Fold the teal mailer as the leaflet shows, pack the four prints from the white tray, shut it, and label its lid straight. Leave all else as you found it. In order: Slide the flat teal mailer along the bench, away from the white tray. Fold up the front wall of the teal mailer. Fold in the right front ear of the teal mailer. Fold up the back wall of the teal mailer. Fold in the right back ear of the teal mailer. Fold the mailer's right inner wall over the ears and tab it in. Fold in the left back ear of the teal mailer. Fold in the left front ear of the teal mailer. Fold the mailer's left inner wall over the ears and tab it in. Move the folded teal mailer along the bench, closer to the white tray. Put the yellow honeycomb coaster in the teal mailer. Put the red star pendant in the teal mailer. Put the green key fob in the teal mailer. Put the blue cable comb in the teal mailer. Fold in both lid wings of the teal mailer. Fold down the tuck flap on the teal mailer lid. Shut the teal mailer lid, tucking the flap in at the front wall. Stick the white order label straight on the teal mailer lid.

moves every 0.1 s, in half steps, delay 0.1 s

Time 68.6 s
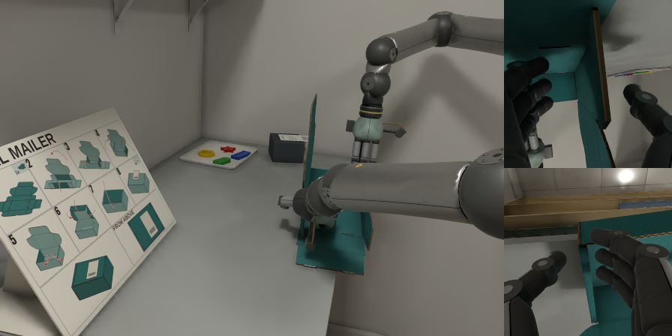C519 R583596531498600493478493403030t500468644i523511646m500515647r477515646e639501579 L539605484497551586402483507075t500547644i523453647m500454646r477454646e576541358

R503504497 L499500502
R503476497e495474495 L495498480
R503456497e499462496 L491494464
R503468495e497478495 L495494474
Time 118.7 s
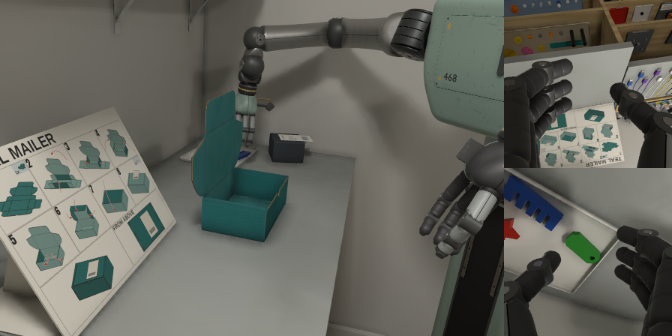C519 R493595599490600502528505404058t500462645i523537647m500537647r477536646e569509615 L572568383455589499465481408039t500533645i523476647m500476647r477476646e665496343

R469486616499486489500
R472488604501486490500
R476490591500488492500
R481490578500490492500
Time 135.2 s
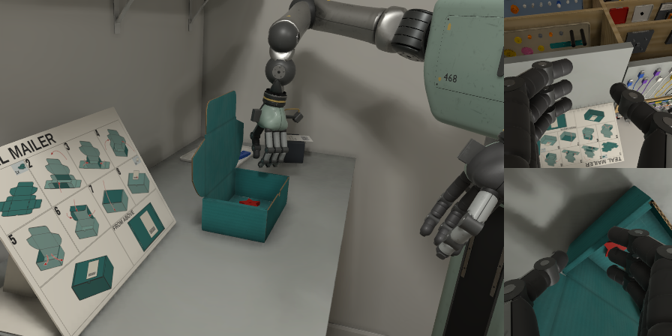C519 R515591533486599503555510417041t500470645i523528646m500529646r477527646e545498597 L572568383455589499465482408039t500533645i523476647m500476647r477476646e665496343

R518508612504490509500
R499510614504488507500
R472514604505488503500
R445518597506488500500
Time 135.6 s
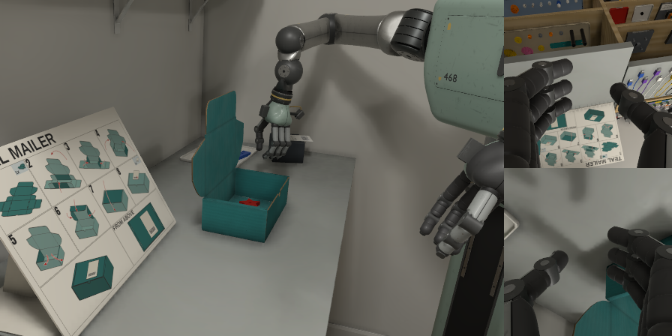C519 R515593557481598504562515423041t500470645i523528646m500529646r477527646e567508614 L572568383455589499465481408039t500533645i523476647m500476647r477476646e665496343

R428514591505486497500
R425510586503486495500
R426500590503486490500
R428490591500484485500
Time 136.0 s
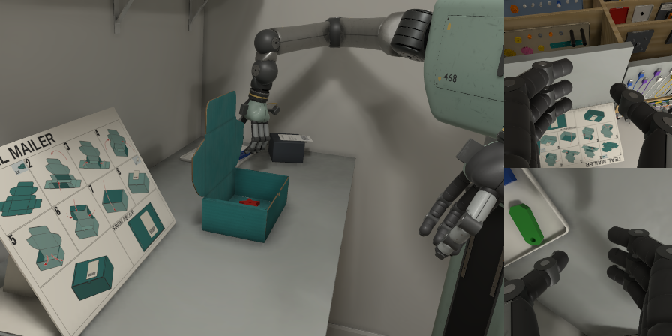C519 R498595577486599504570513430041t500470645i523528646m500529646r477527646e567508614 L572568383455589499465482408039t500533645i523476647m500476647r477476646e665496343

R436482586496484482500
R439480583494486482500
R451482568498488485500e439474457
R474488536500494492500
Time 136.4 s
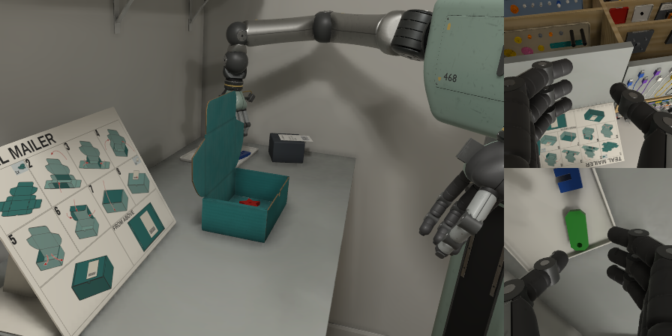C519 R485592595500600499579500438041t500470645i523528646m500529646r477527646e555504607 L572568383455589499465481408039t500533645i523476647m500476647r477476646e665496343

R495494509
hold
hold
R501540496t500497500i500503500m500503500r500504500
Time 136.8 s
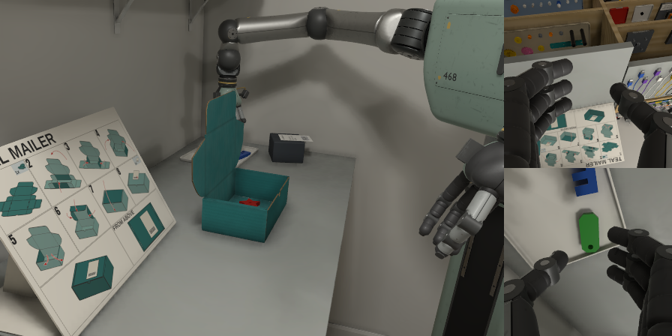C519 R484592596500600500579500438041t500470645i523528646m500529646r477527646e554503606 L572568383455589499465481408039t500533645i523476647m500476647r477476646e665496343

R496582491
R498590493
R499576496
R502554499
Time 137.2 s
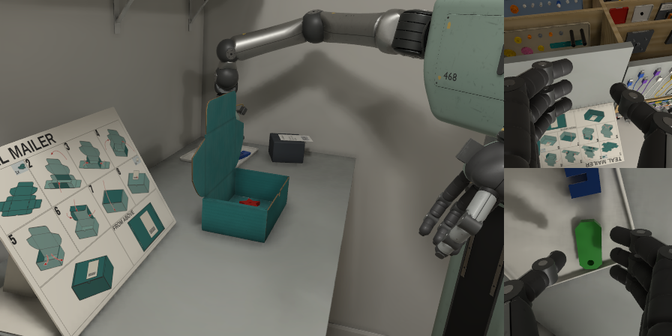C519 R483610595501600500579499438046t500467645i523531646m500531646r477531646e550506602 L572568383455589499465482408039t500533645i523476647m500476647r477476646e665496343

R504536501
R504518501
hold
hold
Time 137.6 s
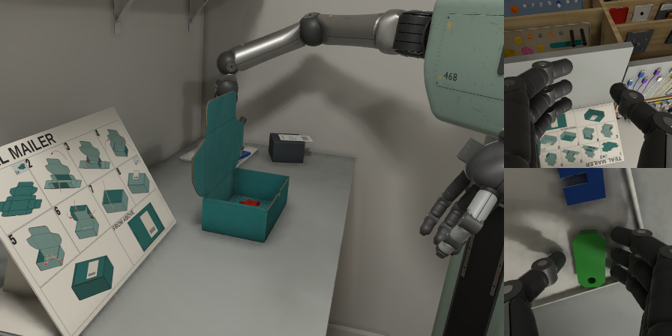C519 R483615595500600500579500438047t500467645i523531646m500531646r477531646e549508601 L572568383455589499465481408039t500533645i523476647m500476647r477476646e665496343

Ri500501501
Rt500501501i500499501m500499501r500499501
Rt500505500i500496500m500496500r500496500
hold
Rt500505500i500495500m500495500r500495500
Rt500505500i500496500m500496500r500496500
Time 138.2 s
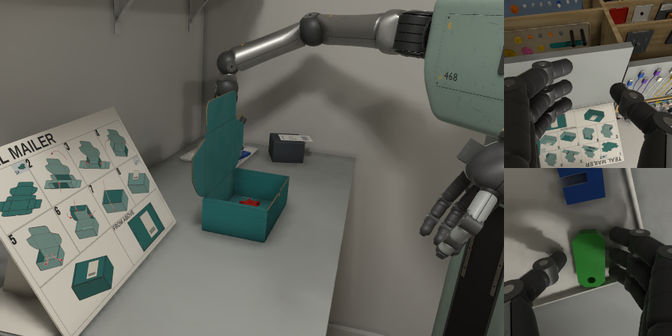C519 R483615595500600500579500438042t500469645i523528646m500528646r477528646e549508601 L572568383455589499465482408039t500533645i523476647m500476647r477476646e665496343

Rt500505500i500496500m500496500r500496500
Rt500505500i500496500m500496500r500496500
Rt500505500i500496500m500496500r500496500
Rt500505500i500496500m500496500r500496500
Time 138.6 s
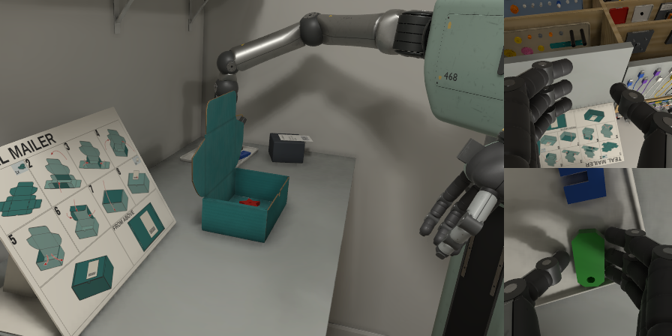C519 R483615595500600500579500438034t500472645i523524646m500524646r477524646e549508601 L572568383455589499465481408039t500533645i523476647m500476647r477476646e665496343

R504502499t500505500i500496500m500496500r500496500
Rt500505499i500496500m500496500r500496500
Rt500501499i500496500m500499500r500496500
Ri500496500m500501500r500501500
Rt500505499i500499500m500499500r500499500
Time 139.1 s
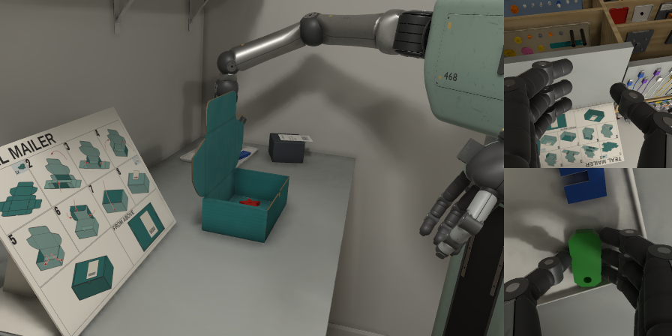C519 R483615594500600500579500438030t500473645i523520646m500521646r477520646e549508601 L572568383455589499465481408039t500533645i523476647m500476647r477476646e665496343

Rt500510497i500498499m500497499r500498499
Rt500513497i500497499m500495499r500495499
Ri500496499
Rm500494499
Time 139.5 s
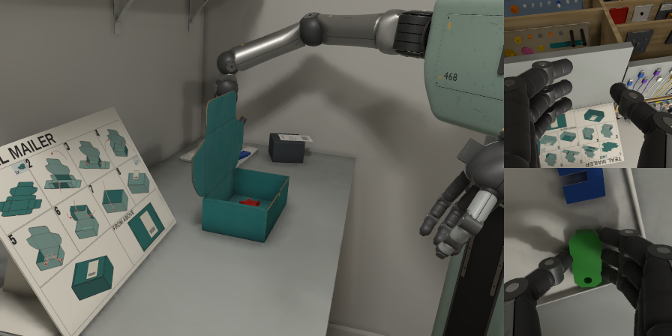C519 R483615594500600500579500438028t500475645i523520646m500521646r477520646e549508601 L572568383455589499465481408039t500533645i523476647m500476647r477476646e665496343

hold
Rr500494498
hold
R504496501
R504470501
R505438495499500502500
R524424471502502507500
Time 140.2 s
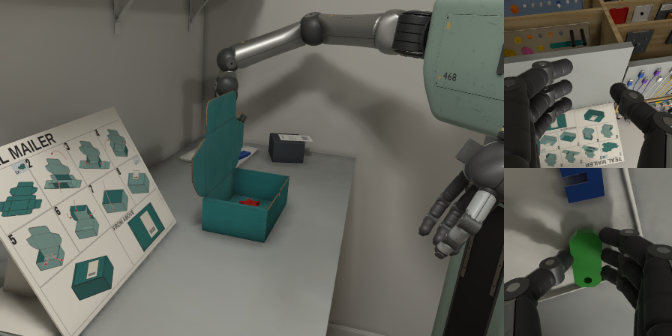C519 R483609594500600500579500438028t500475645i523520646m500521647r477520646e551506603 L572568383455589499465481408039t500533645i523476647m500476647r477476646e665496343

R547428446505502514500
R568448423506504518500
R578472411507506520500
R582482404504506518500e540514519
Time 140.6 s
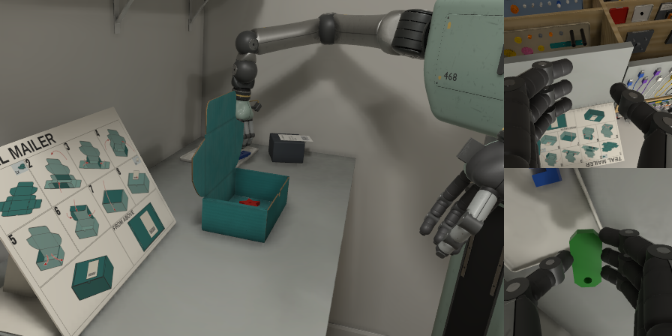C519 R496597579486599505576514436027t500475645i523520646m500521647r477520646e566507613 L572568383455589499465481408039t500533645i523476647m500476647r477476646e665496343

R581482406501504511500e521510508
R581482406498504506500e502504501
R577480407497504503500
R561482396496502499500
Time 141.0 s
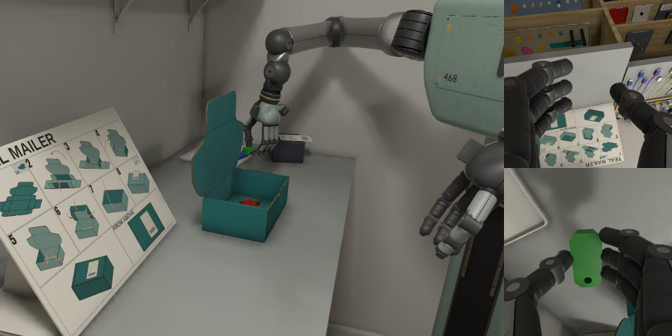C519 R513593559480598505572519433027t500475645i523520646m500521647r477520646e567508614 L572568383455589499465481408039t500533645i523476647m500476647r477476646e665496343

R534484387495502495500
R503488381496504491500e389460421
R480492381496504491500e388458402
R472494379496502491500e398454392
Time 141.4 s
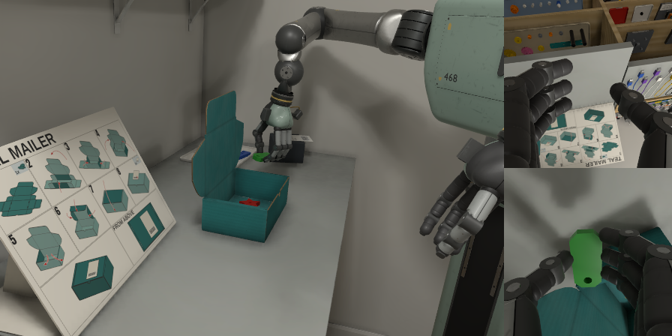C519 R515591533484599503571514431027t500475645i523520646m500521647r477520646e545500598 L572568383455589499465481408039t500533645i523476647m500476647r477476646e665496343

R473494383498502491500e413458390
R473490385498502491500e427468385
R471492385496502491500e439488387
R468506394496502493500e451508396
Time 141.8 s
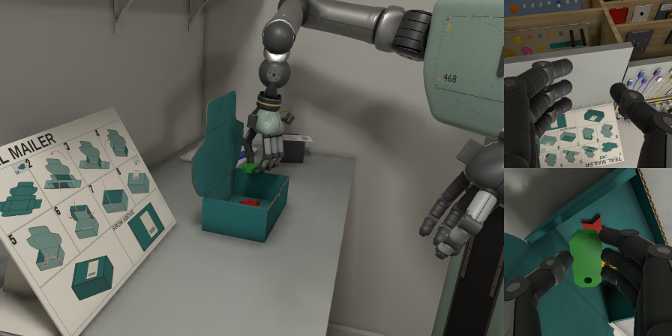C519 R509590507492600503571508430027t500476645i523520646m500521647r477520646e528494573 L572568383455589499465481408039t500533645i523476647m500476647r477476646e665496343

R467526413498502493500e463514407
R470548449
R477564484
R489570503t500510497i500494498m500494498r500495499
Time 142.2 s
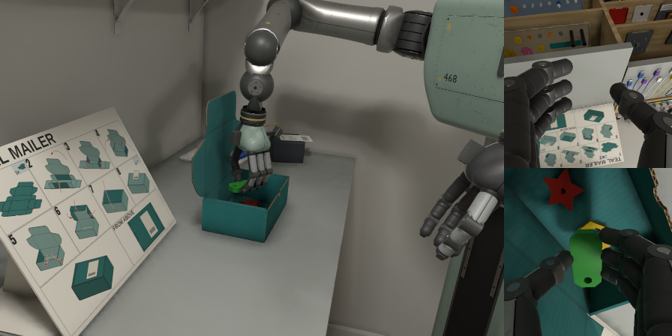C519 R502600494495600502571505429027t500476645i523520646m500521647r477520646e522499558 L572568382455589499465482408039t500533645i523476647m500476647r477476646e665496343

R498566506
R501552504
R501534502
R502516501t500506499i500497499m500496499r500496499
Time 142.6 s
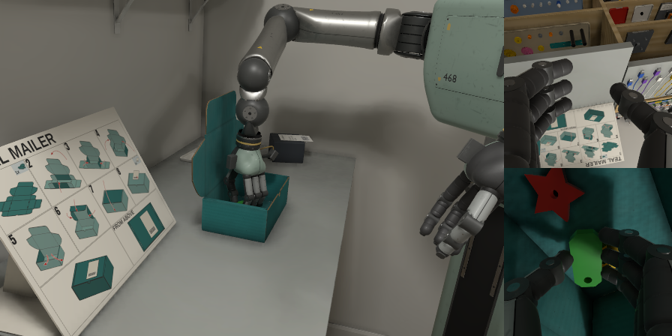C519 R502612494495600502571505429027t500475645i523520646m500521647r477520647e522505556 L572568383455589499465481408039t500533645i523476647m500476647r477476646e665496343

hold
Rt500507498m500496499
Rt500509498i500496499
Rt500507498i500497499r500497499
Rt500502500i500499500m500499500r500499500
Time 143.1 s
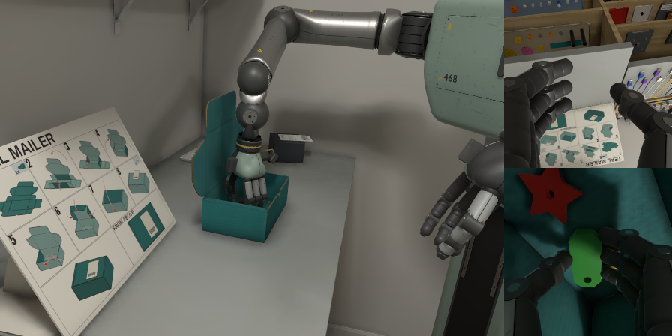C519 R502612494495600501571505429028t500475645i523519646m500520646r477520647e522506556 L572568383455589499465482408039t500533645i523476647m500476647r477476646e665496343

Rt500499500i500501500m500501500r500501500
hold
Rt500499500i500502500m500502500r500502500
Rr500502500
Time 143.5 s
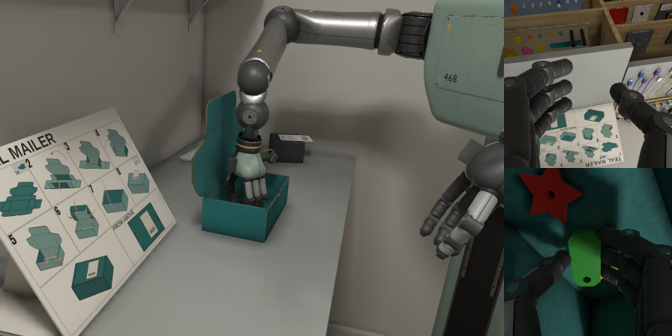C519 R502612494495600501571505429030t500473646i523520646m500521646r477520646e522506556 L572568383455589499465482408039t500533645i523476647m500476647r477476646e665496343

Rt500497499i500503500m500504500r500504500
Rt500494499i500507500m500509501r500510500
Ri500507500m500511501r500511500
R501500502t500498500m500511502r500511501
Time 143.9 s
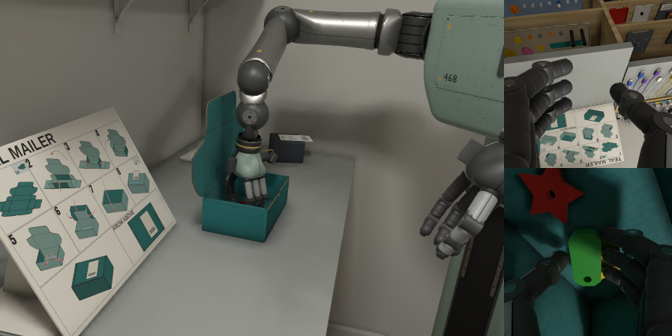C519 R502612494495600501571505429039t500468645i523526646m500526646r477527646e522506556 L572568383455589499465482408039t500533645i523476647m500476647r477476646e665496343

Rm500509501r500508500
Rt500502500
R501496502t500501500m500506501r500503500
R501462502r500499500
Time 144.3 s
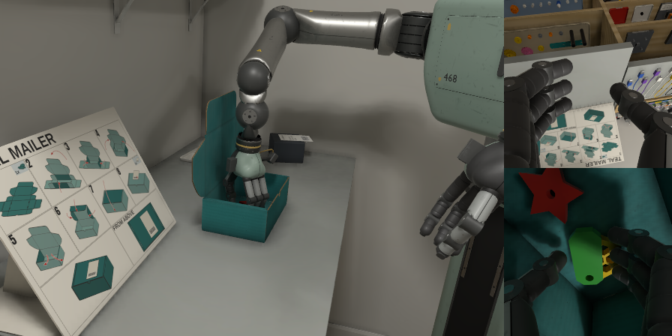C519 R502612494495600501571504429046t500469645i523528646m500532646r477534646e522505557 L572568383455589499465482408039t500533645i523476647m500476647r477476646e665496343

R505424503m500503501r500496500e505458514
R519402507m500497500r500495500e509442521
R530402520499504502500m500495500e516432527
R536434559499514504500e527454561
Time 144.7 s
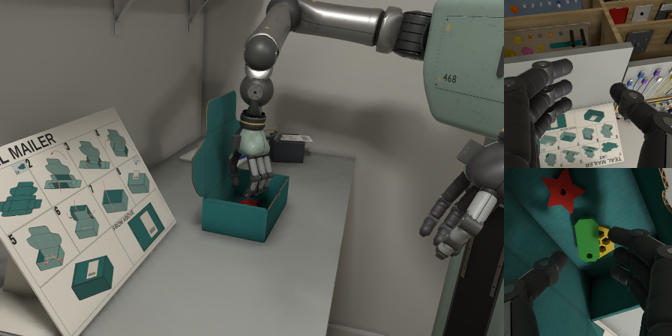C519 R505593496494600501570505429046t500469645i523529646m500532647r477530646e524494562 L572568383455589499465482408039t500533645i523476647m500476647r477476646e665496343

R537476601500522506500e540494600
R535498623500526508500e553514613
R534504627497528510500e567518615
R533506625499526510500
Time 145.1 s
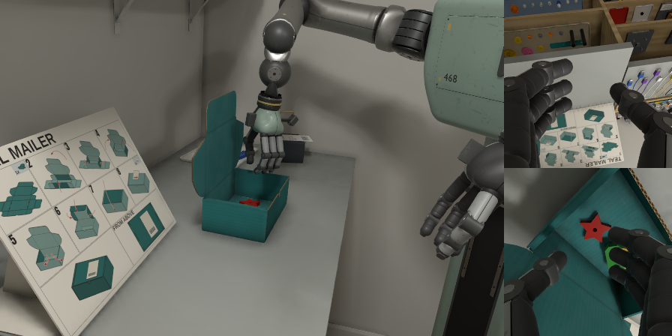C519 R512590520488599502555508417043t500469645i523529646m500530647r477530646e536494586 L572568383455589499465482408039t500533645i523476647m500476647r477476646e665496343

R532506620500526508500
R528506621500528508500
R518508621500532508500
R487512619498538506500
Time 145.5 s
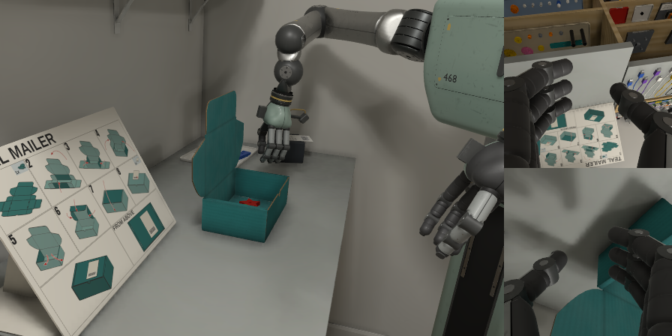C519 R517592547482598504535510407043t500469645i523529646m500530647r477530646e558505609 L572568383455589499465482408039t500533645i523476647m500476647r477476646e665496343

R457516613497542503500
R437518605496544501500
R430514599494546498500
R443506607493546496500
